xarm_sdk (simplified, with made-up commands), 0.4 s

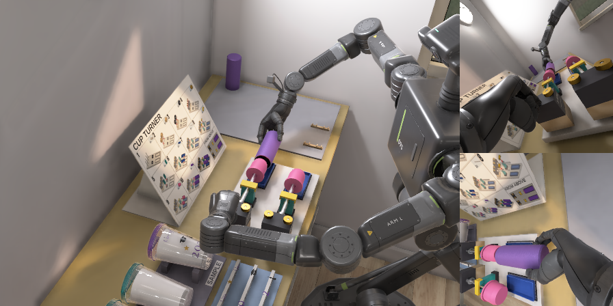R 380 -325 885, 1 93 -36, 65 -28 -71, 50, tips 14 14 124, 23 80 126, 5 79 125, -10 43 56, -22 42 51. L 536 35 917, -16 -53 -83, 18 82 -55, 0, tips 21 -44 80, 17 -51 125, 6 -43 75, -10 -40 67, -22 -39 60. Base. Camera 669 1136 2029, -8 -77 -63, -100 6 6
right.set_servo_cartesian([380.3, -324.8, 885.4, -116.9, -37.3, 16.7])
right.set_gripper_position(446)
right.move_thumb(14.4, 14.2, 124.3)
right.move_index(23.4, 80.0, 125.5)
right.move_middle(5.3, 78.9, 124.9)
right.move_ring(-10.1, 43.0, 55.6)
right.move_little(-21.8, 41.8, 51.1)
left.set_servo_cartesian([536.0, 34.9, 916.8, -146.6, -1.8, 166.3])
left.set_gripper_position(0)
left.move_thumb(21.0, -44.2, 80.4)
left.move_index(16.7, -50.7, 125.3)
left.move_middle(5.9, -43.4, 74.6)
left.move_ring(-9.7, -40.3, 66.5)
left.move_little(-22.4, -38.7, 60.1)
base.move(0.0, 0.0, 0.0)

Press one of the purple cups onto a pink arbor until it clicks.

right.set_servo_cartesian([388.4, -309.1, 885.4, -116.3, -37.9, 15.3])
right.set_gripper_position(317)
right.move_thumb(18.0, 57.1, 110.3)
right.move_index(21.5, 56.3, 120.5)
right.move_middle(5.2, 56.2, 118.0)
right.move_ring(-10.2, 43.3, 55.3)
right.move_little(-21.2, 41.2, 51.9)
left.set_servo_cartesian([533.6, 34.6, 897.9, -147.8, -2.5, 166.4])
left.move_thumb(21.1, -44.4, 79.9)
left.move_index(17.0, -48.3, 123.5)
left.move_middle(6.2, -43.4, 75.4)
left.move_ring(-9.6, -40.1, 67.1)
left.move_little(-22.8, -38.6, 60.8)
